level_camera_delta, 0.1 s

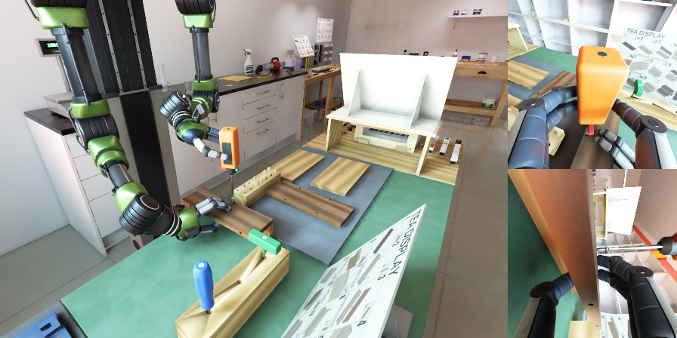R -87 466 631, 85 4 53, 3 -100 3, 8, tips 0 -13 144, 12 12 145, -12 12 145. L -71 292 666, 86 40 -31, -34 -1 -94, 35, tips 0 28 145, 12 -25 144, -12 -24 144. Base. Camera 534, -1 46 89, 100 1 0

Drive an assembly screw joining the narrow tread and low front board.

R500500500500500500492t500535477i500467480m500466479 L500506501501502501485t500457477i500532487m500532487 B500500500
